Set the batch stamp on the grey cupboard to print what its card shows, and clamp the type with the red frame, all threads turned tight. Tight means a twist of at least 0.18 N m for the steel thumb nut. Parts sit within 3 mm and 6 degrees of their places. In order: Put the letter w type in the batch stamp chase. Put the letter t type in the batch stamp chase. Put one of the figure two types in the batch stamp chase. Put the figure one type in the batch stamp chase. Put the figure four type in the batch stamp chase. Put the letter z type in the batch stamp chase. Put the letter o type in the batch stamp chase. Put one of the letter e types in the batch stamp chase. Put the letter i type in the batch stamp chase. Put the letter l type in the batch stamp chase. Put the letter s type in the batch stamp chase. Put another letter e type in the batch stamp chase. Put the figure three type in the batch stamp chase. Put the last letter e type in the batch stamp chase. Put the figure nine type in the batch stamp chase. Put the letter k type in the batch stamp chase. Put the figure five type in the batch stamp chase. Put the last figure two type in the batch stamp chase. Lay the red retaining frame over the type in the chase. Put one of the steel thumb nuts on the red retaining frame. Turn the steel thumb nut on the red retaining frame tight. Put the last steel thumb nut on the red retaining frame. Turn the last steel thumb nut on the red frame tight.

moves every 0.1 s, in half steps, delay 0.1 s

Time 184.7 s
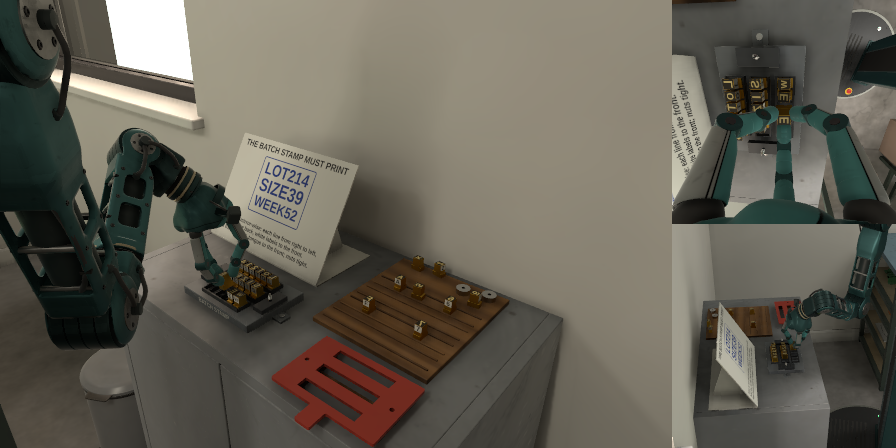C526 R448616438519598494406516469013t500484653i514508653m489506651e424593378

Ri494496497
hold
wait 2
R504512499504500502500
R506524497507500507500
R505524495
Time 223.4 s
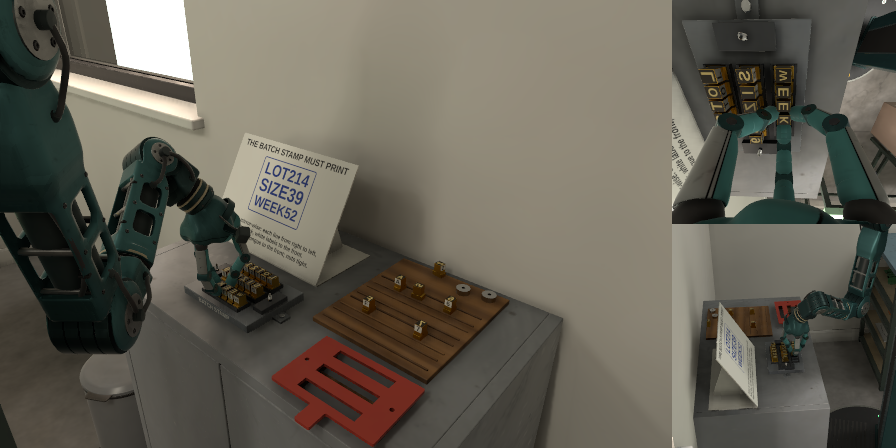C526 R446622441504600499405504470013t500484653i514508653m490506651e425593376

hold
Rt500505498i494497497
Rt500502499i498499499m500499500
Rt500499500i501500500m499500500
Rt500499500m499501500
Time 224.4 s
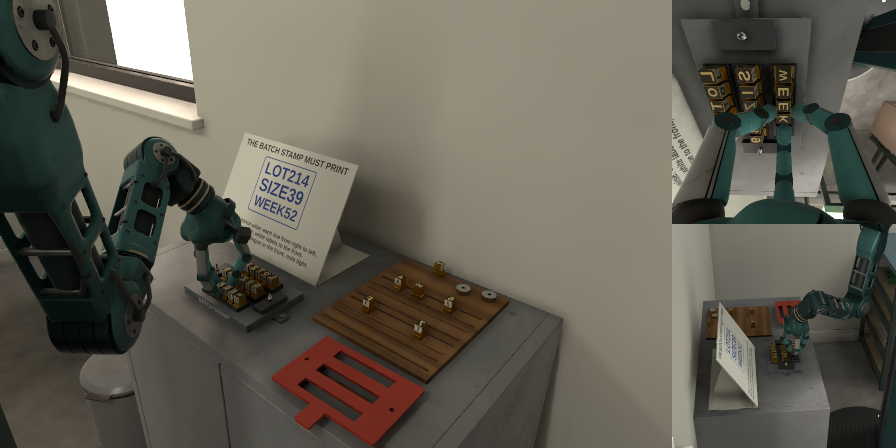C526 R446622441504600499405504470020t500480653i517510654m487508651e425593376

Rt500501500i500500499m498501501
R500498500i499499500m498501501
R500482500
R504468499
R524468499500508502500
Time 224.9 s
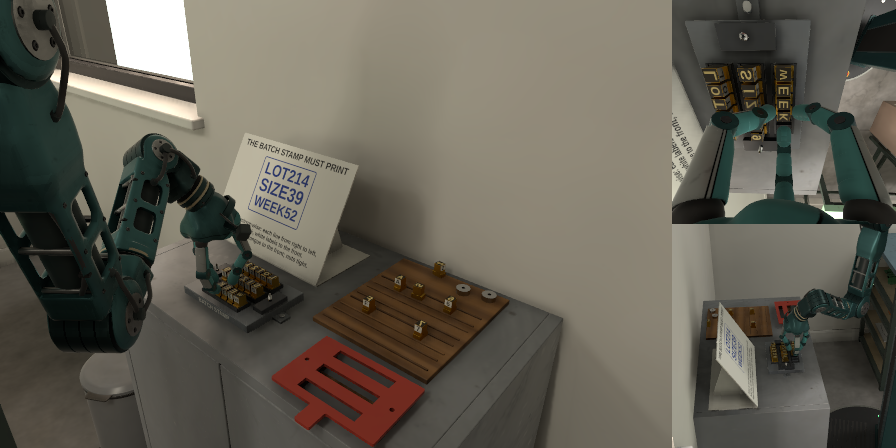C526 R446620441504600500405504470023t500480653i518510653m484509652e425593377

R550478500501520504500
R585486501503536504500
R613490502503548506500
R627494502503558506500
R629496500505564505500
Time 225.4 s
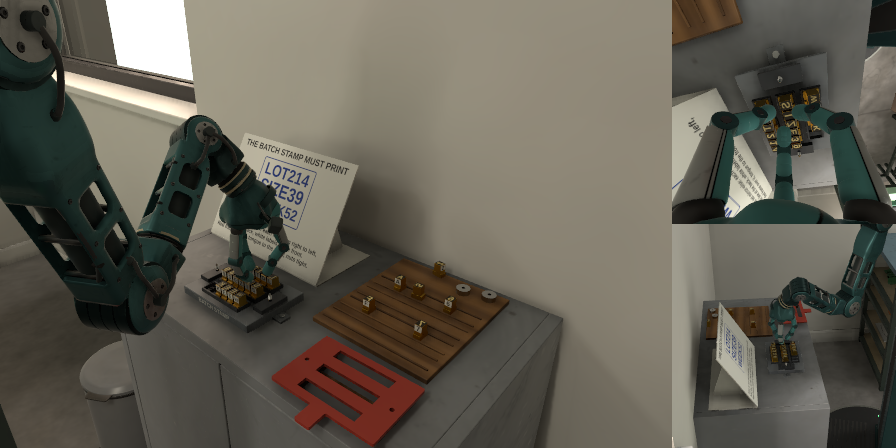C526 R465615441499600501400500497023t500480653i517510653m484510652e431591384

R629498500506568503500
R629498500506568503500
R629498500504570501500
R629500500504570499500
R629502500502568498500
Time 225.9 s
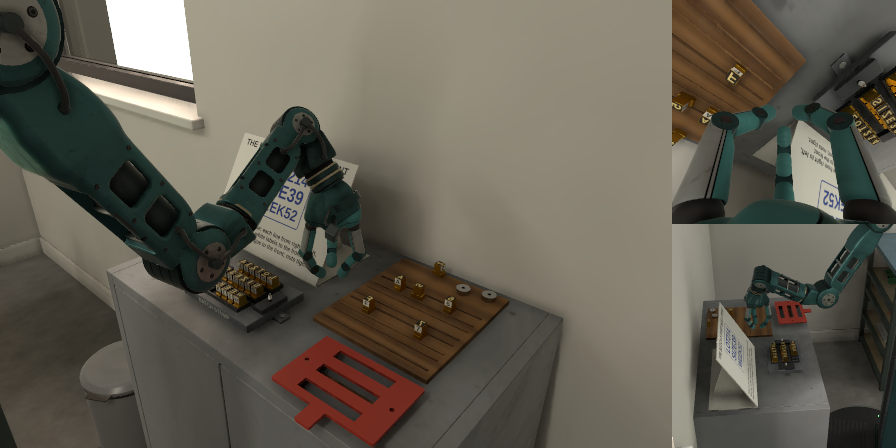C526 R498615441498600506417495556023t500480653i517510653m484510652e449583396

R625504502502564498500
R617504501501558496500
R605508501501550496500
R583510500501536496500
R557514499500524498500
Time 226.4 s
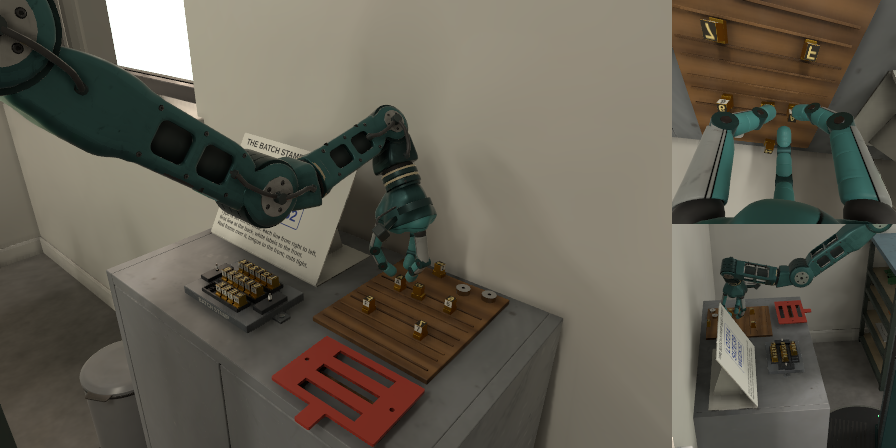C526 R529616442504600507455495589023t500480653i517510653m483510652e471564406

R526520499500512498500
R506522499
R498516500
hold
hold
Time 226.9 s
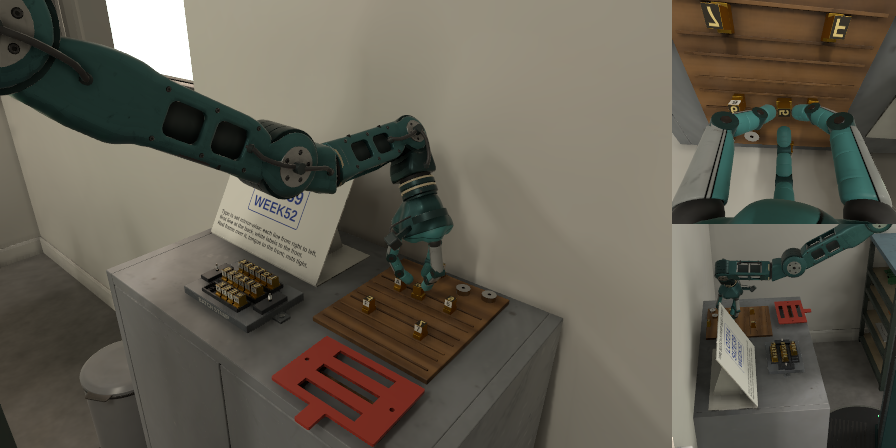C526 R534620441505600507462495593023t500480653i517510653m483510652e477555408

hold
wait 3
R500506500
R500512500
R500518500
R500518500
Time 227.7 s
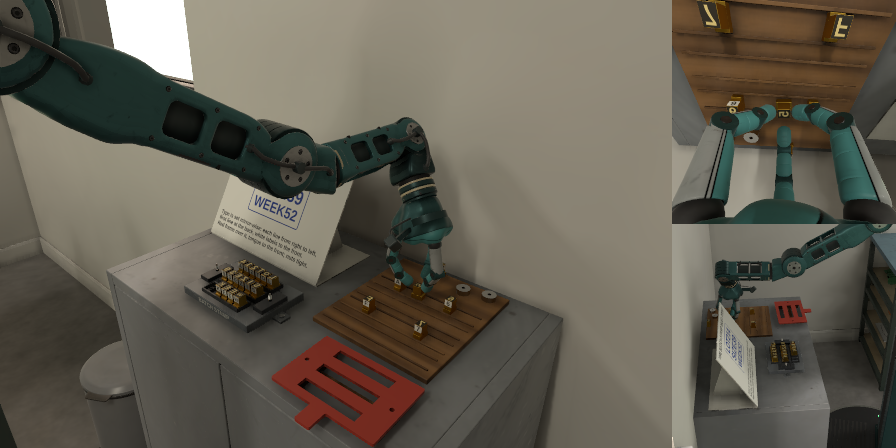C526 R534622442505600507462496593023t500480653i517510653m483510652e477555409

R500512500
hold
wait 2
Rt500506499i495497499m504498500
hold
Rt500505500i495497500m504498500
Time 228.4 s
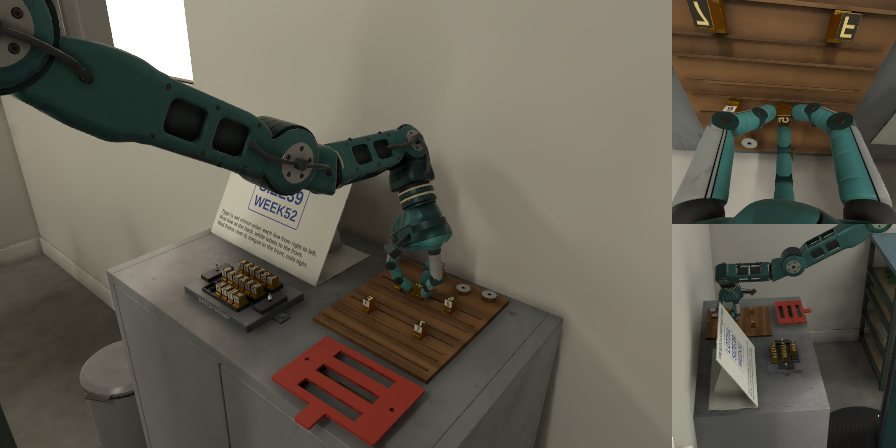C526 R534624442505600507462495593021t500481653i517510653m484509652e478554409

Rt500499500i500500499m504498500
Rt500501499i498499499m502499500
Rt500505498i494497497m504498498
Rt500506498i493496497m504498497
hold
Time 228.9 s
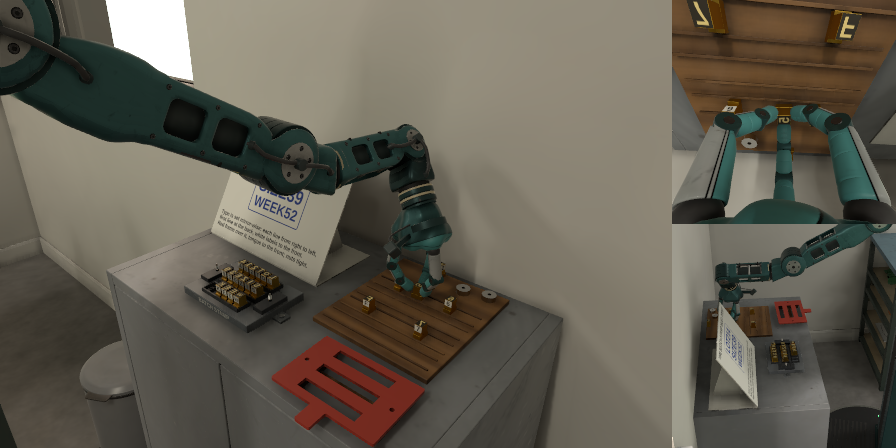C526 R534624442505600507462495592015t500483653i515509653m489507652e478554409

hold
Rt500504498m501499499
Ri495497498
hold
Rm501500500
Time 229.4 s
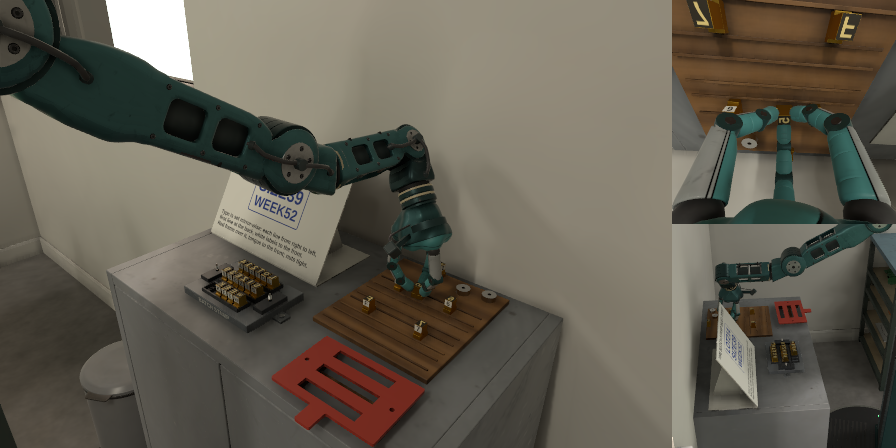C526 R534624442505600507462495592013t500484652i515508653m490506651e478554409

R500484500
R500456500
R486446500500494500500
R458460501500484500500
R425478503498470500500
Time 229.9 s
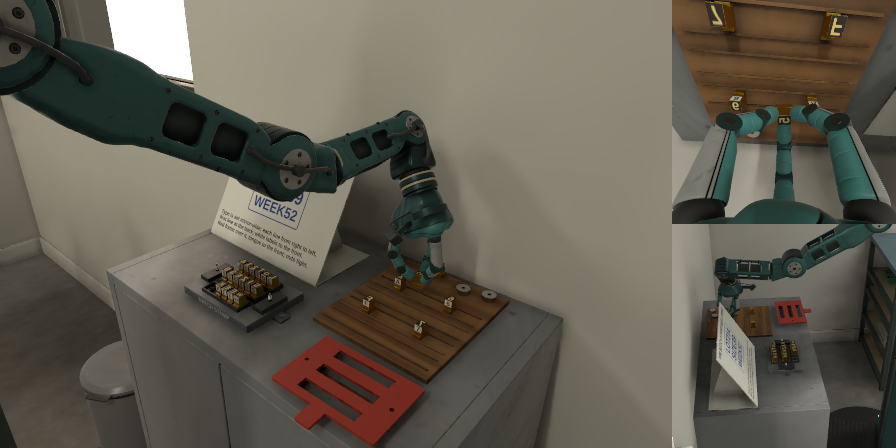C526 R534617442505600507461495592014t500484652i515509653m489506651e476557408

R399486503498456500500i494496497m502499499
R383490503496446499500t500505498i493496497
R371492502494438497500
R364492505494432497500
R362494505494428497500
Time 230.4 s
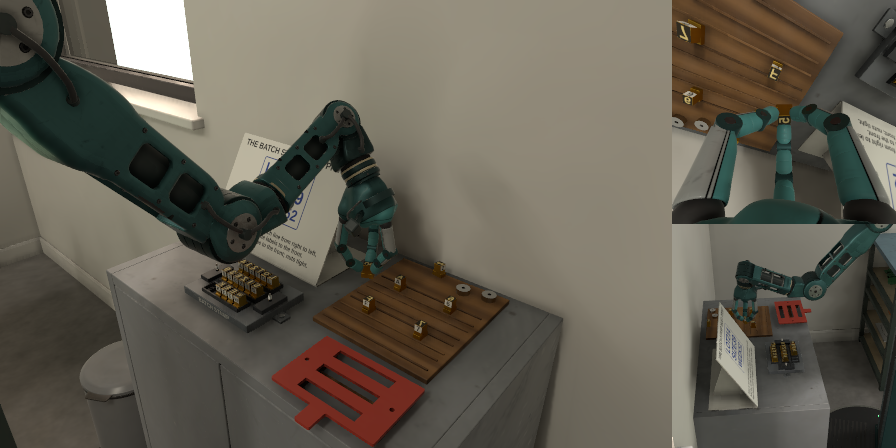C526 R508613442504600506428498569013t500484652i514508653m489506651e456577401

R360496504495428495500
R360498504493430493500
R362500505493432493500
R362502505493434493500
R367504503495438493500
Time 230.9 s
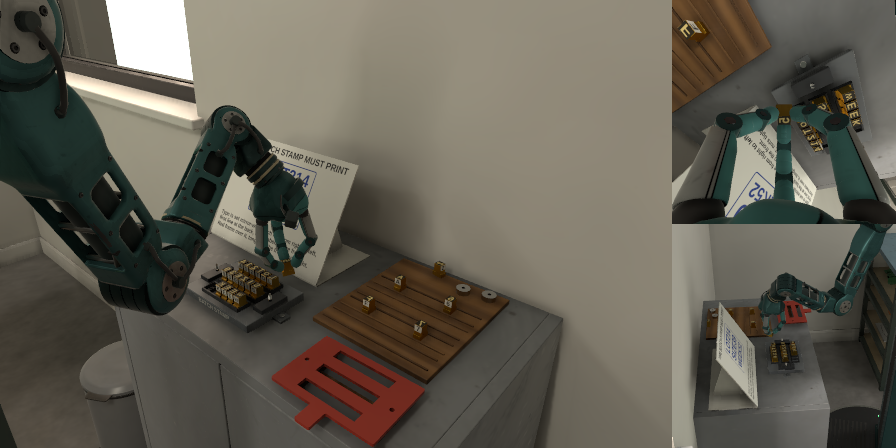C526 R472612443507600503401506513013t500484652i514508653m489506651e434589389

R381506503497450494500
R401510503497462494500
R431516503499476496500
R461516503498486500500
R486512502
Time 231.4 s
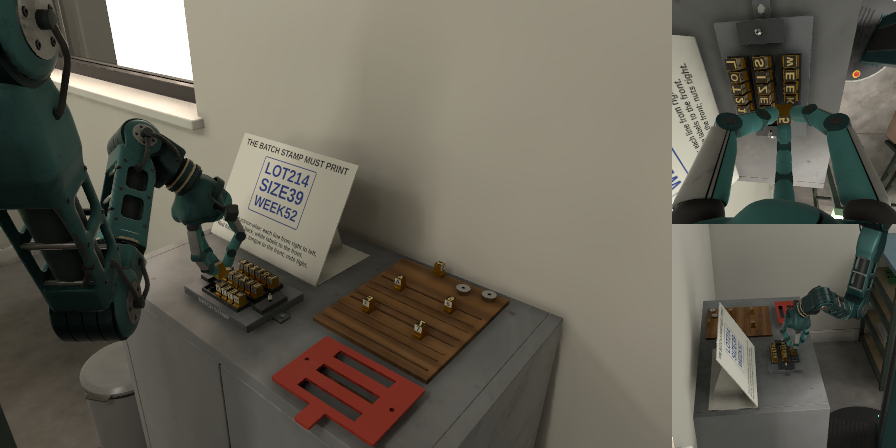C526 R444614444513599503405513472013t500484652i514508653m489506651e423592380

R498504502
hold
hold
hold
hold
hold
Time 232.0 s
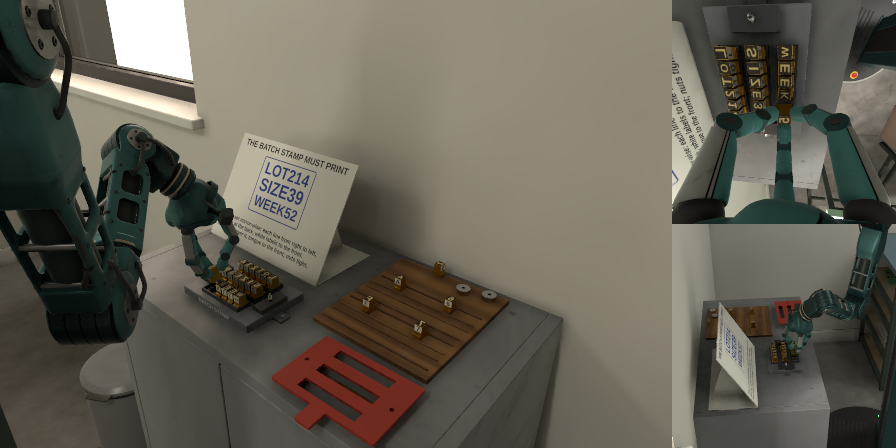C526 R442616444512599503406512470013t500484652i514508653m489506651e423592379

R502512498
R504524499498500500500
R502524498
R500514500
R498508500
R496508499500500502500
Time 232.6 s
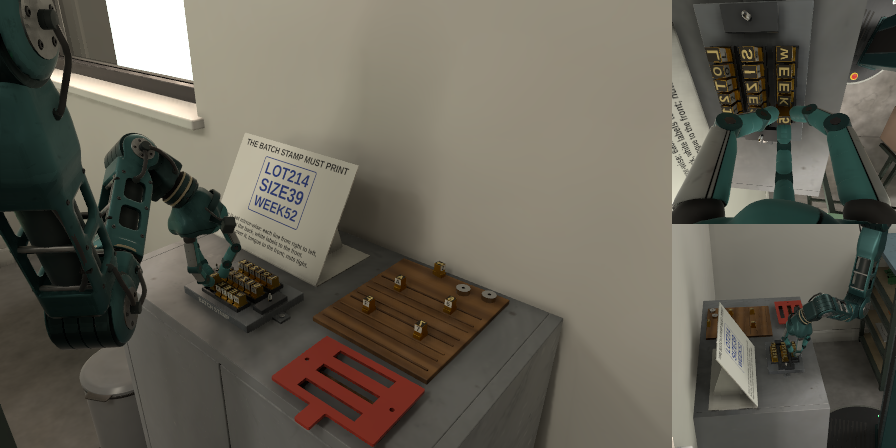C526 R442620444512599502406512469013t500484652i514508653m489506651e423592378

R500508500501500510500
R506506499504500519500
R508506497505500521500
R508504497503500521500
R504502499502500512500
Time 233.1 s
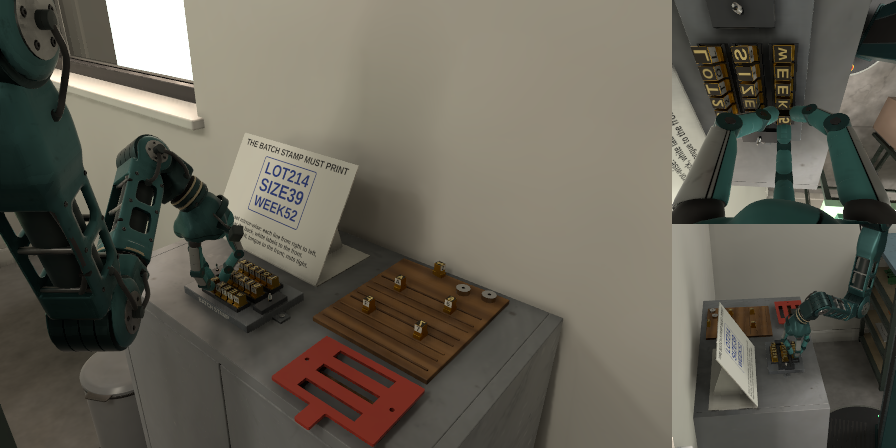C526 R442622444501600504405502470013t500484652i514508653m489506651e425593377

hold
Ri494496497m500499500
R500500500500500500500
Rt500503499i496497498
Rt500501500i498499500
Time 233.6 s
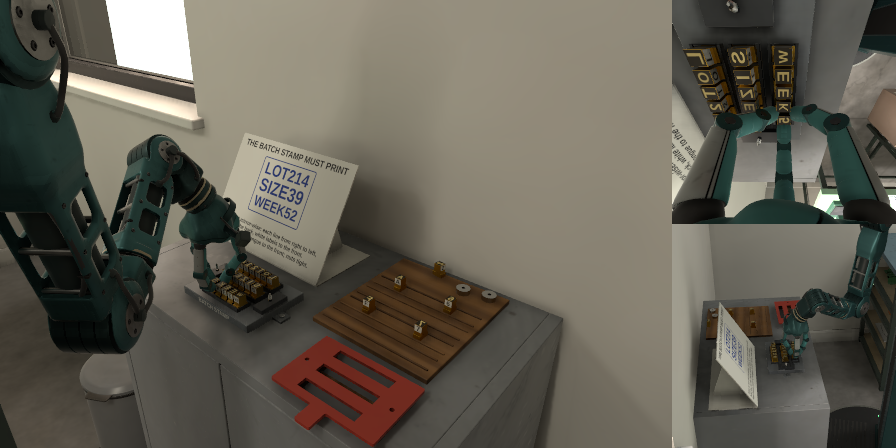C526 R443622444496600505405497470014t500484652i514508653m489506652e426593376

Rt500499500i501500500m500500499
Rt500499500i501501500m499501500
Rt500498499i502501499m498501500
Rt500498499i502501499m497502500
Ri502501500
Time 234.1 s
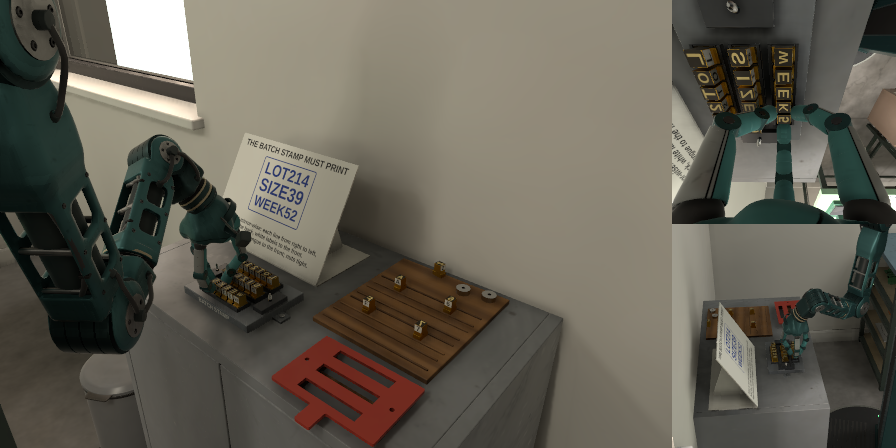C526 R443622444496600505405497470017t500482653i516509653m488507651e426593376

Rt500499500m498501500
R500496500m497502501
R500478500
R504460499
R527462497m498501501
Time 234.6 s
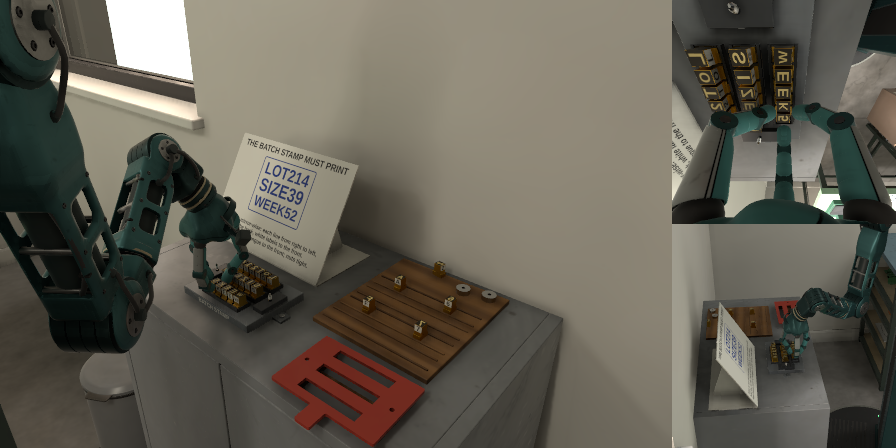C526 R443622444496600505405497470022t500480652i518510653m485509651e426593377

R553476497502502496500i500500499
R589486495505504493500
R616492495507506491500
R630494494507506489500
R631496499508506487500i500500501
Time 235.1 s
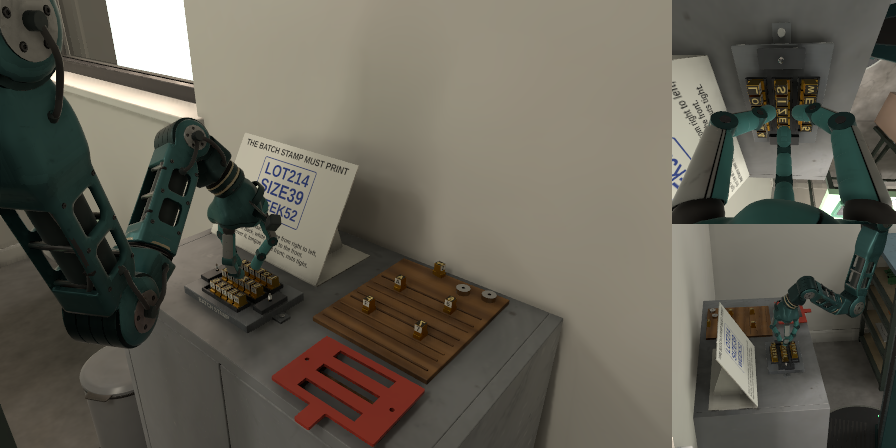C526 R456614443499600507404501471023t500480652i517510652m483510653e430592379

R631498503508508487500
R632500509508508487500
R631500515508508487500
R630500521508508487500
R630500527508508487500
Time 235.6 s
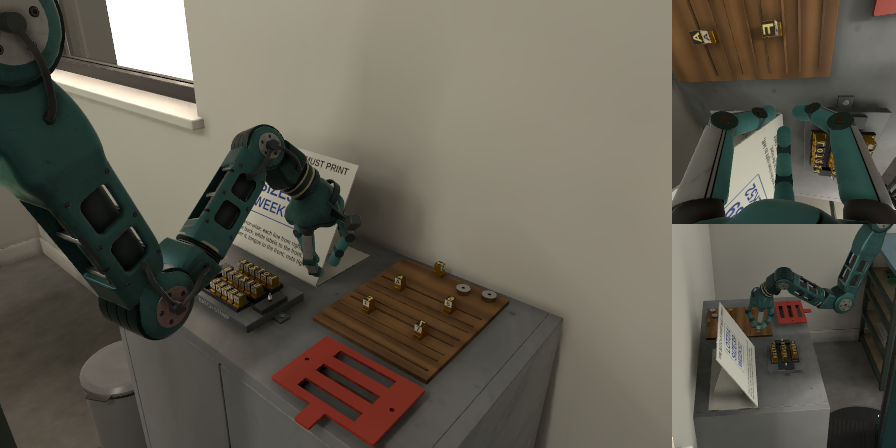C526 R494614444510598514403513479023t500480652i518510653m483510653e440590383

R629502533508506487500
R626502538508506487500
R624504542508506487500
R616506543505506489500
R604508539505506491500
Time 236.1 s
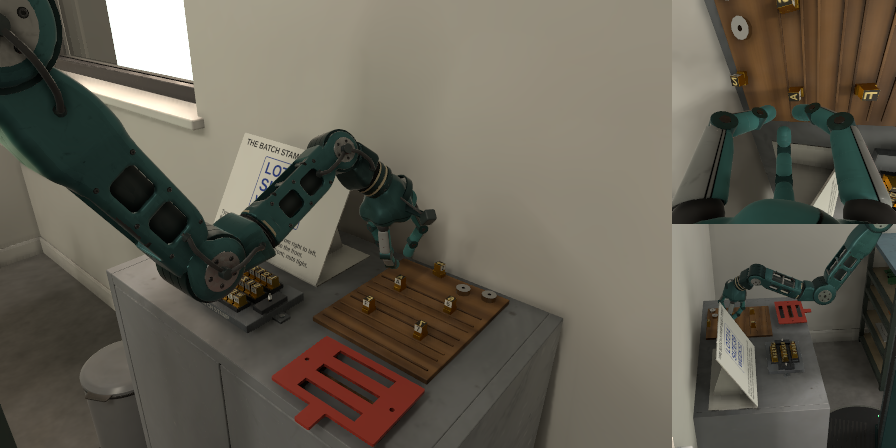C526 R524614451520596518404523485023t500480652i518510653m483510653e456581392

R581510532505504493500
R555514525505502495500
R526518515
R507520507
R500514502
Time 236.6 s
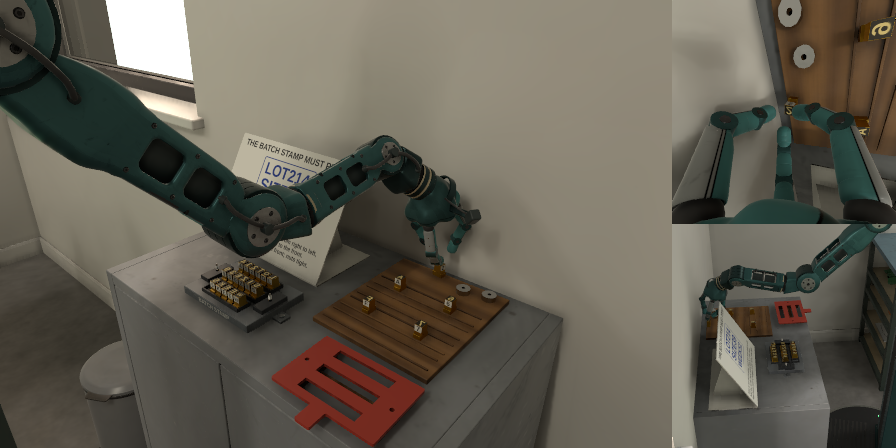C526 R547617460526594521405529489023t500480652i518510653m483510653e467571400

R498506500
hold
hold
hold
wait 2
R500510500500502500500
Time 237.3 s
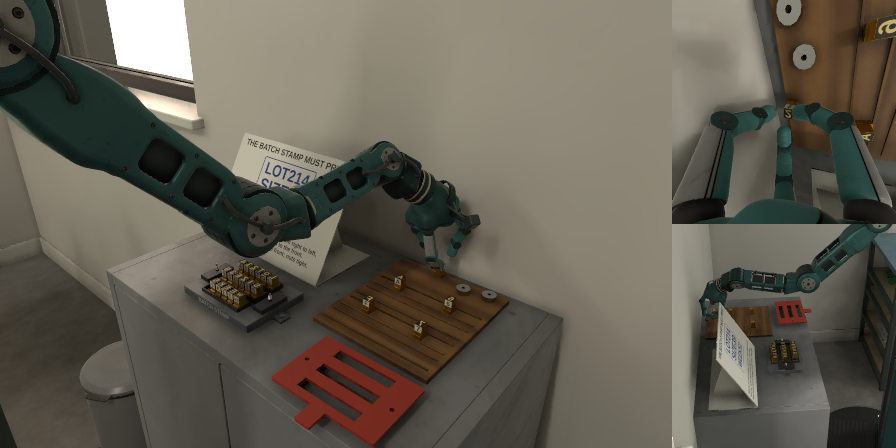C526 R547619460527594521405529489023t500480652i518510653m483510653e467571400

R500522500
R500528500
R500528500
R500518500
hold
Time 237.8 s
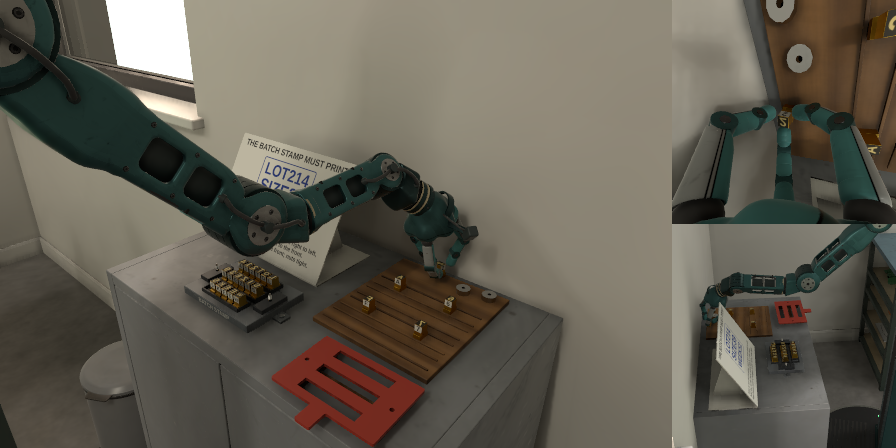C526 R547625460527594521405529490023t500480652i518510653m483510653e467571400

hold
R500500500t500502500i497498500m503499500
Rt500505500i495497500m504497500
Rm505497500
Rt500505500i494497499m505497500
Rt500502499i496498498m503499499
Rt500504497i493496496m506497496
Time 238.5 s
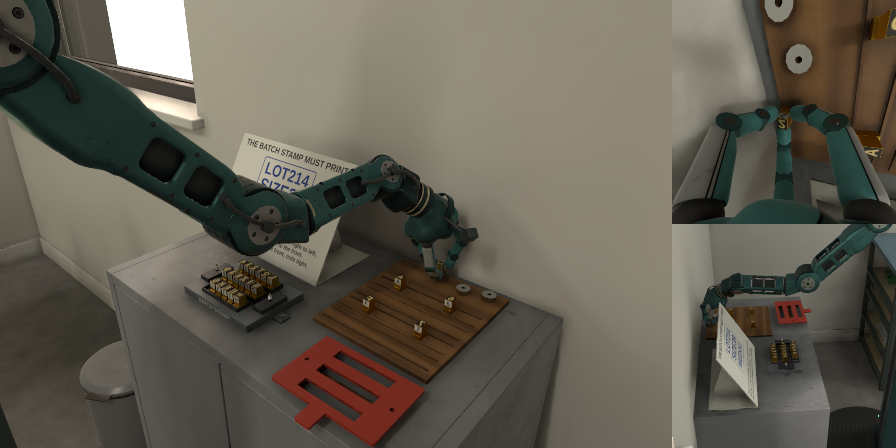C526 R547625460527594521405529490017t500483653i515508654m486508653e467571400

Rm505497496
Rt500503498i495497497m504498497
Rm502499499
Ri496498498
hold
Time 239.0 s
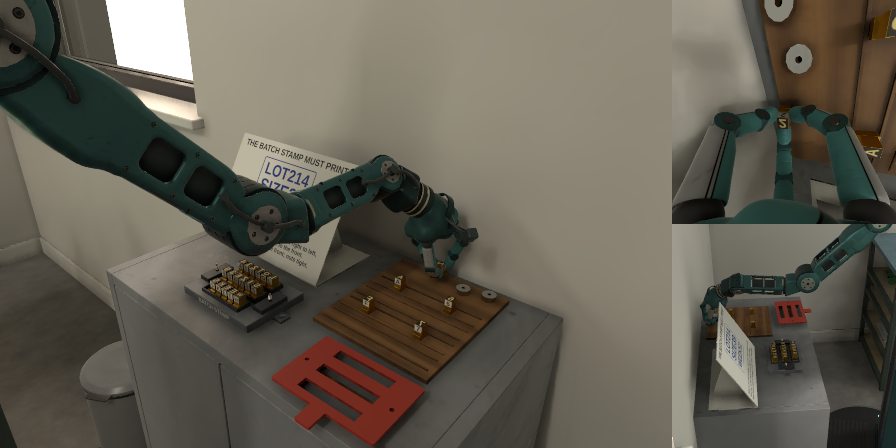C526 R547625460527594521405529490014t500484652i513508652m488507651e467571400

R500498500
R500488500
R496474499
R477452493500500502500
R452438484499502506500
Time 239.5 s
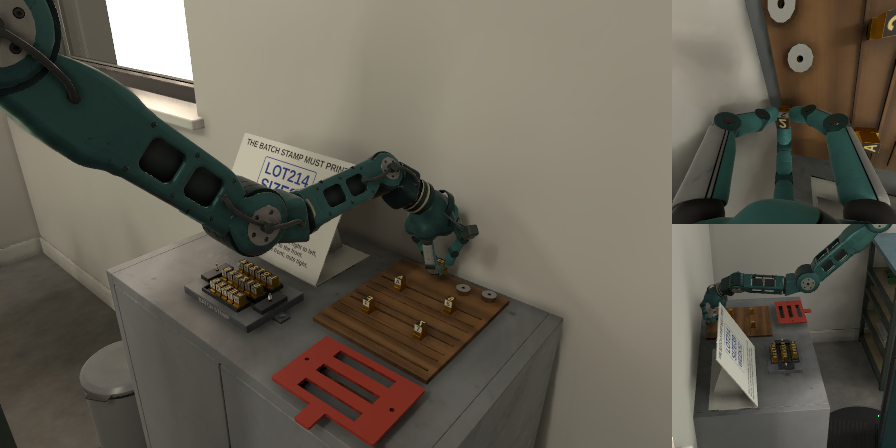C526 R546623460527594521405529490014t500484652i513508652m488507652e467571400

R418440476501502510500
R393454468500504514500t500504499i496496498m502498499
R377468466498506518500i495496498m503497499
R373478470496506518500i495496498
R372486476496506518500i495495497m503497498
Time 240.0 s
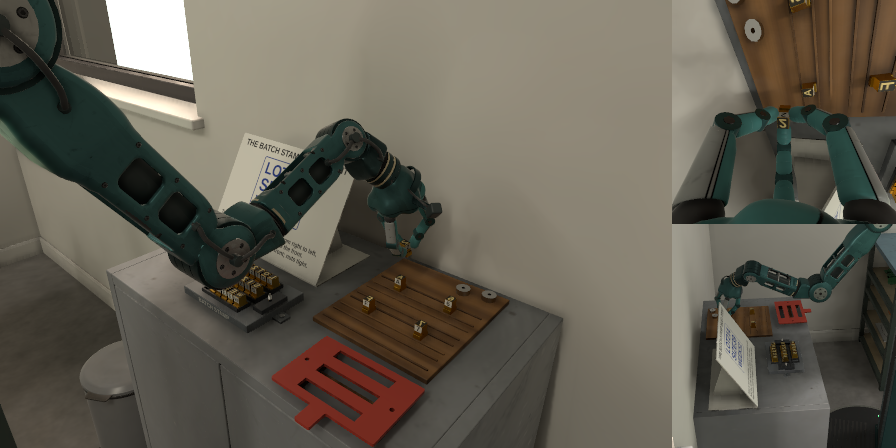C526 R525610453519596521402521493014t500484652i513508653m488507652e456581394

R369490483494508517500i495495497m503497498
R368492493494510515500i495495497m502498498
R367496503492512513500i495495497m502498499
R367500517493514511500i495495497m502498499
R369502530491514509500i496495497m502498499
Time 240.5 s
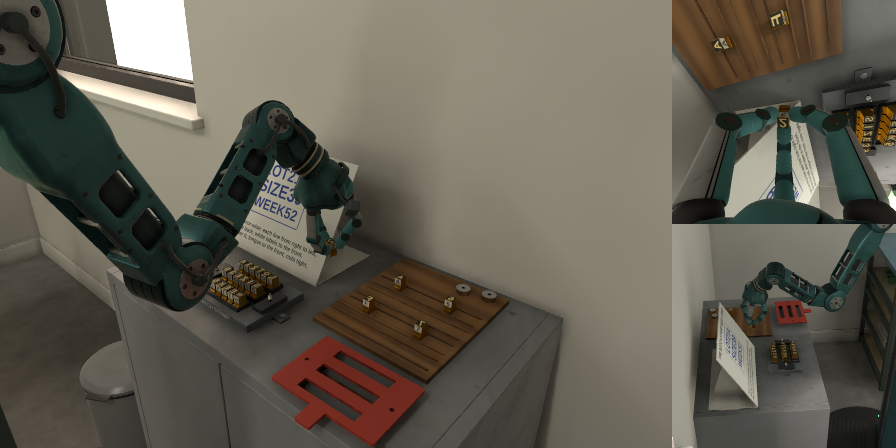C526 R491607450508598516400508500013t500484652i513508653m488507652e442586391

R374506542491514507500t500504498i496495497m502498499
R376508553491514505500i496495497m502498499
R381512563494514499500i496495497m502498499
R386516572496512498500i496495497m502498498
R391520577499510496500i496495498m502498499
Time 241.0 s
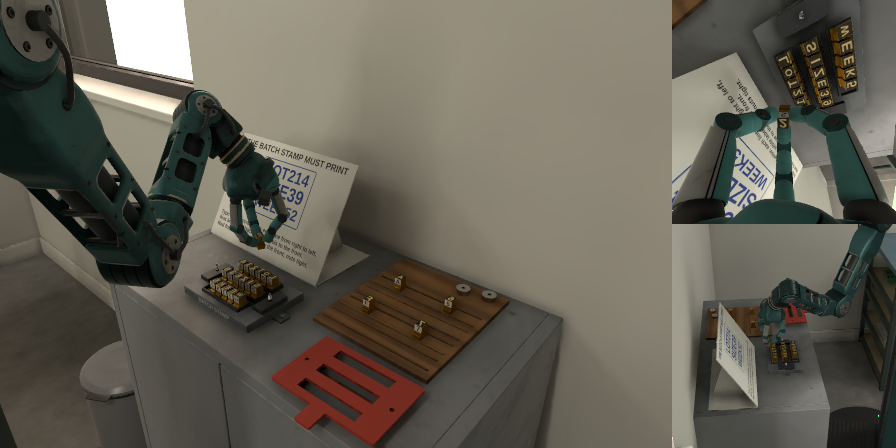C526 R459609461506599508401505513013t500484652i513508652m488507652e430583401

R397524580499508496500i496495497m502498499
R410530575497508496500i496495497m502498499
R420534571495510495500t500504498i495495497m502498499
R436544556496510498500i496495497m502498499
R455554539498506498500i496495498m502498499
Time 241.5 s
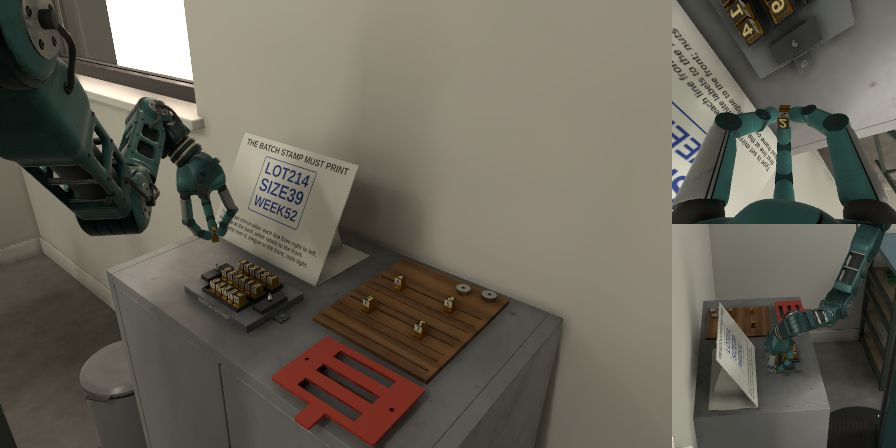C526 R434616480512599504403510521013t500484652i513508652m488507652e418571417

R477552519i496495498m502498499
R491538507i496495498m501498499
R500522500i495495497m501498499
R502512498i496495498m501498500
R502506500t500503499i497496498m500498500
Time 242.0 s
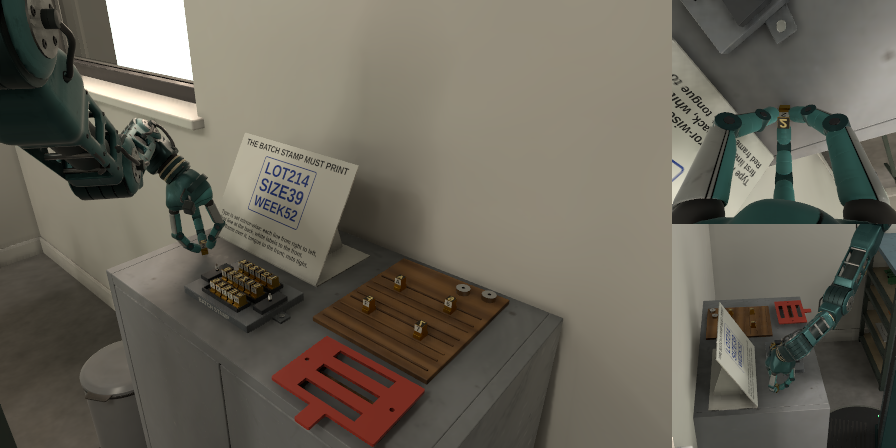C526 R427627486513599503404512523013t500484652i513508652m488507652e414563424

Ri497496498m500498500
Ri497496498m500498499
Ri497496498m500498499
R500500498i497496498m500498499
Rt500502499i498498499m500499500
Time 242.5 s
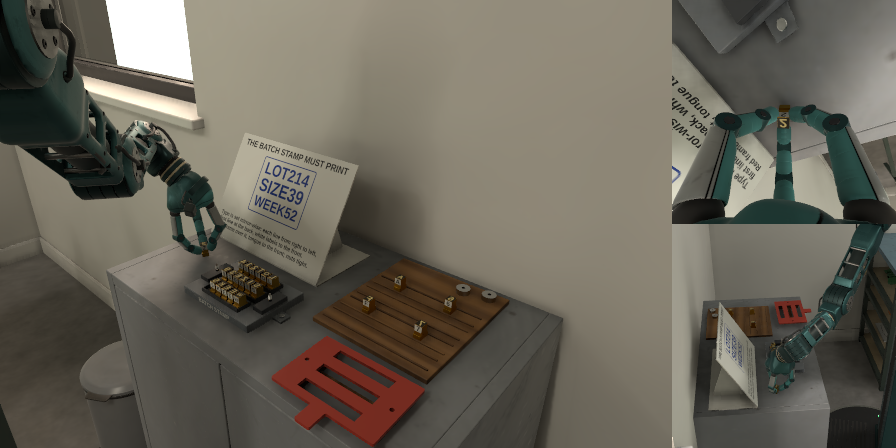C526 R427628486513599503403512523014t500484652i513508653m488507652e414563424

Rt500499500i501500500
Rm499501500
Rt500498500i502501500m498501500
Rt500498500i502501500m497502500
hold
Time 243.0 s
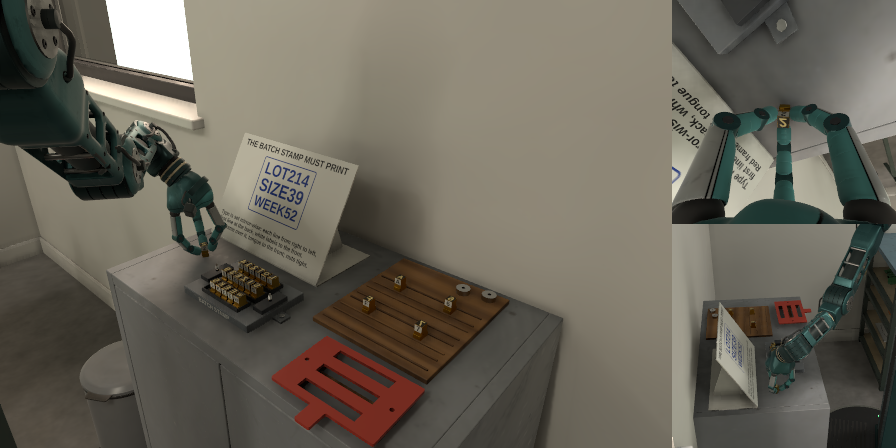C526 R427628486513599503403512523017t500482652i515508653m487508652e414563424

Ri502501500m497502500
hold
R500486500500502500500
R500466500
R500462500497492506500
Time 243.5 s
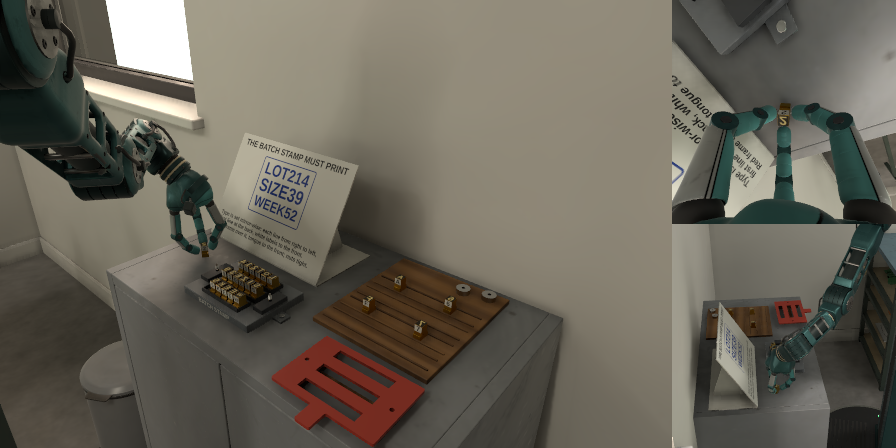C526 R427626486513599503404512524022t500481652i517510653m483510652e414563424

R502478498495480511500
R502492498490462519500
R502498500487446527500
R504498502486436528500
R504498502489430525500
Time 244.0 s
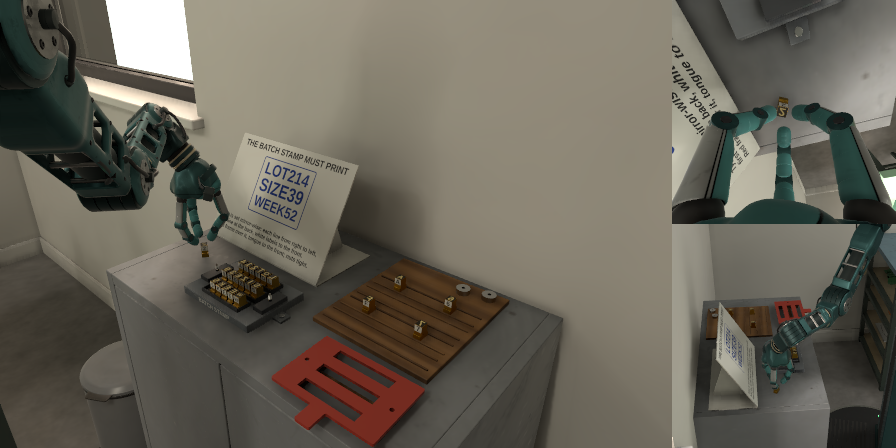C526 R427622486497600496400497493022t500481652i517510653m483510652e417566422

R502500500493428521500
R500500498498426516500
R498498500503426510500
R500500498507426505500
R500502498512426502500
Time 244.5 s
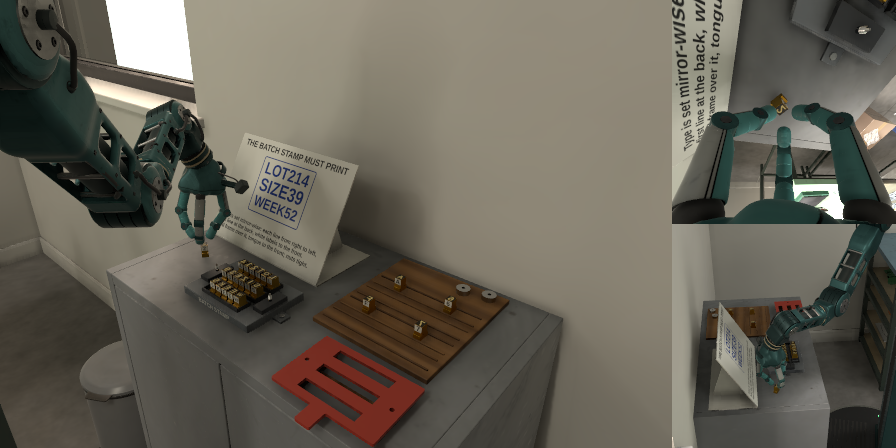C526 R427621486488598487426483435022t500481652i517510653m483510652e423571417

R498502498517428496500
R498502498519436492500
R498502498517448492500
R500504498513464494500
R500508498509480495500
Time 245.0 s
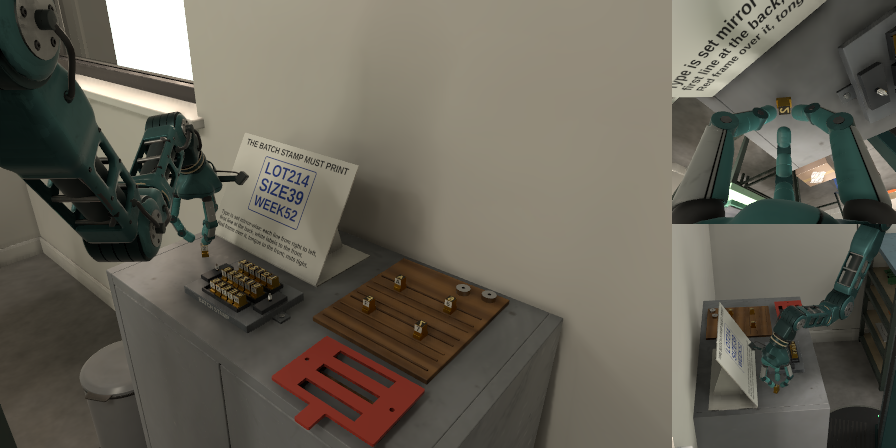C526 R427622486498600497473497404022t500481652i517510653m483510652e424579407

R500508498504490497500
R500504500
hold
hold
hold
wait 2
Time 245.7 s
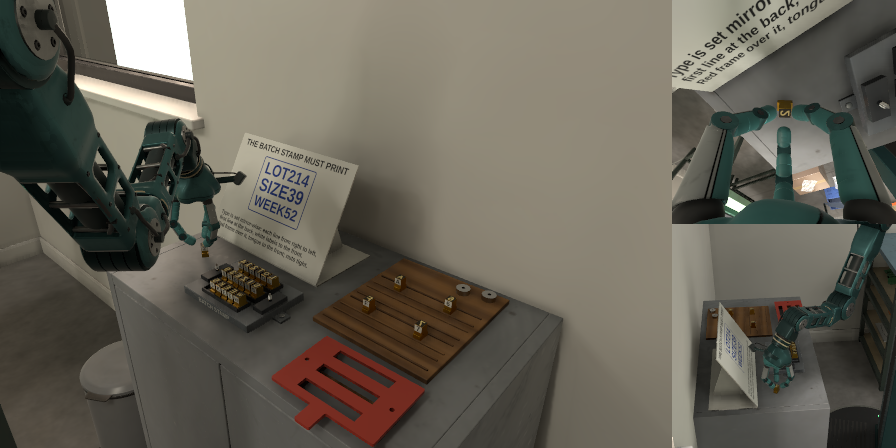C526 R427623486500600500479500402022t500481652i517510653m483510652e424581404

R500506500500504500500
R500514498500506500500
R500518498
R500518498
hold
R500504500
